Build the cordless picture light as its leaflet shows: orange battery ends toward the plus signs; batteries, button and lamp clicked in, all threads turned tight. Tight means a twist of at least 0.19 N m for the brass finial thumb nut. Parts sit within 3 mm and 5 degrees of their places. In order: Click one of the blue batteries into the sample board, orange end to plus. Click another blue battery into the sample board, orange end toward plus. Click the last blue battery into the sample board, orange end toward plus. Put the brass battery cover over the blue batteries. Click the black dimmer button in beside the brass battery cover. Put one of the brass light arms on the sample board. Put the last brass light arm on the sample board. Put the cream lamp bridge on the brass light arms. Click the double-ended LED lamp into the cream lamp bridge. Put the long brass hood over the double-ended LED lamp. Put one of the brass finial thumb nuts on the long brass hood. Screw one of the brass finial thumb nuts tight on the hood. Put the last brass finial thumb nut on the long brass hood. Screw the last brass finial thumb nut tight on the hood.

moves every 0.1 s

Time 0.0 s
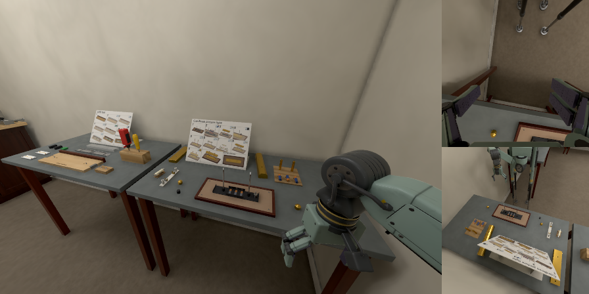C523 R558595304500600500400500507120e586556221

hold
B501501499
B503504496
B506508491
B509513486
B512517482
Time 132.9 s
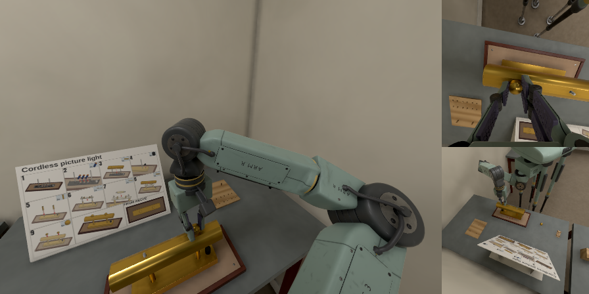C523 R485586318500600500420500440023e569553300

R500505500
hold
hold
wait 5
R500501501500512500500
R500501500500533500500e502476481
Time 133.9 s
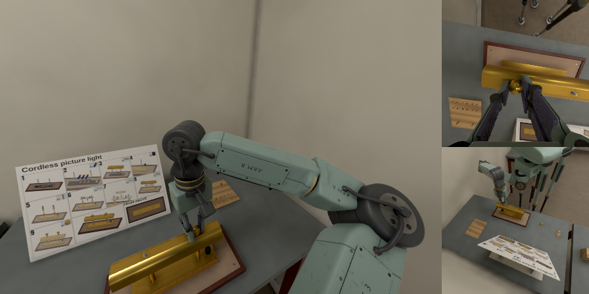C523 R485587318500600500416500445023e569553300

R500501500500549500500
R500501501500556500500e500475480
R500501501500558500500e499492494
R500501501500556500500e500499499
R500501501500557500500e499496497
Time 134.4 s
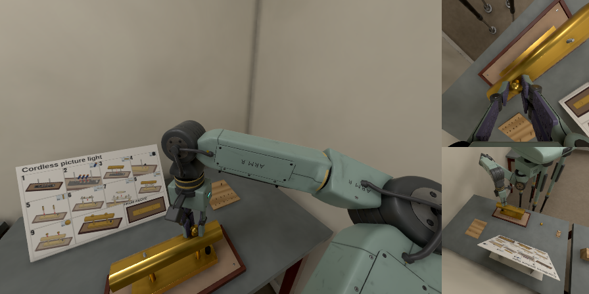C523 R485587318500600500406500535023e570544293

R500501501500557500500e500497498
R501501501500558500500e499501501
R501501501500557500500e500502501
R501501501500556499500e500503503
R501501501500557499500e500500501
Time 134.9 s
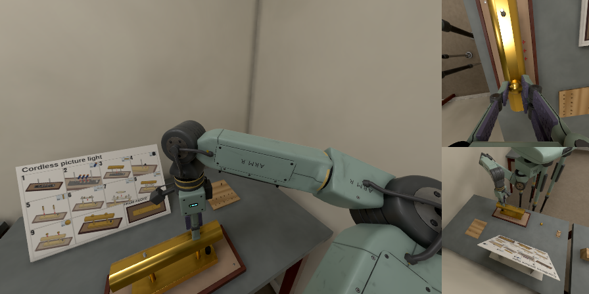C523 R485587318500600500480500598023e570544292

R501501501500556500500e500501501
R501501501500557500500e500499499
R501501501500556500500e500499499
R501501500500556500500e500499498
R501501500500557499500e500502501
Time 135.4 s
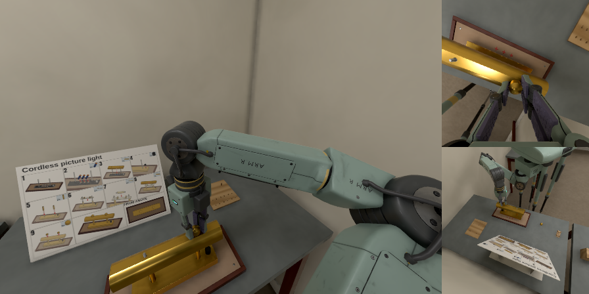C523 R485587318500600500572500570023e570543292

R501501500500557499500e500501501
R501501500500557500500e501502501
R501501500500557500500e500499499
R501501500500556500500e500500500
R501501500500556500500e500502501
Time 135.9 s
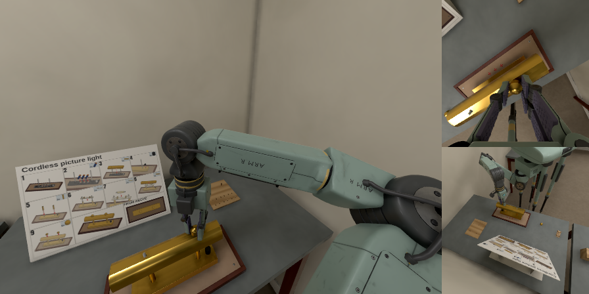C523 R485587318500600500597500478023e570543292

R501501500500557499500e500501501
R501501500500557500500e500499498
R501501500500557500500e500493494
R500501500500556500500e499488490
R500501500500545499500e499493495
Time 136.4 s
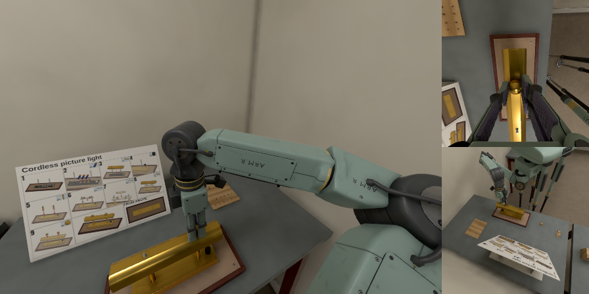C523 R485587318500600500532500405023e570541290

R500501500500523499500
hold
hold
hold
R500501500500499500510
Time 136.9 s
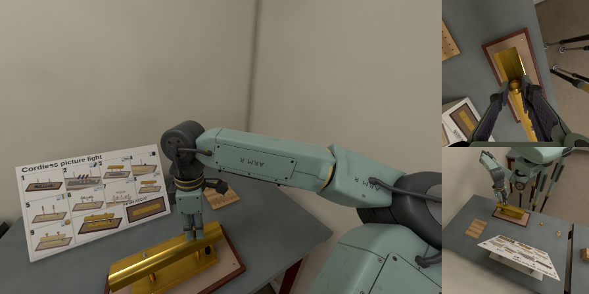C523 R485587318500600500512500401023e569540289

R500501500500499500509
hold
hold
R500500500500488500500
R500500500500466500500e501523519
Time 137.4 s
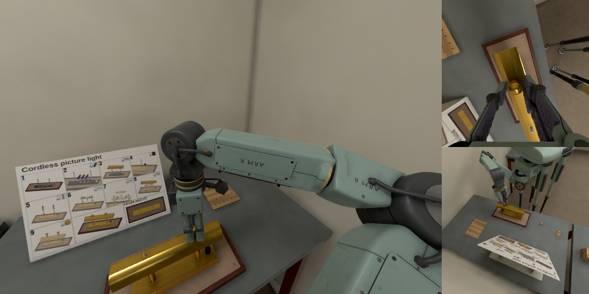C523 R485587318500600500518500402032e570541290

R500500500500450500500
R500500500500444500500e498530525
R500500500500443500500e498518515
R500500500500443500500e498508507
R500500500500443499500e499501502
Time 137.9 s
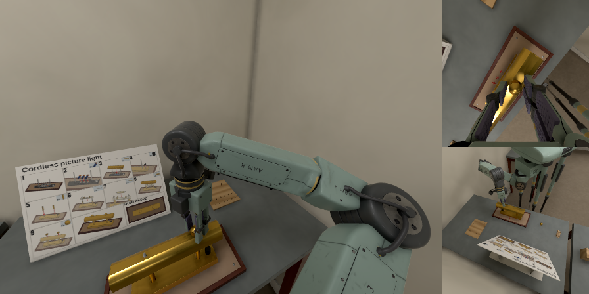C523 R485587318500600500591500458032e569553300

R500500500500443499500e500496498
R500500500500444500500e499498499
R500500500499443500500e500503502
R500500500499442500500e501502501
R500500500500443500500e501499499
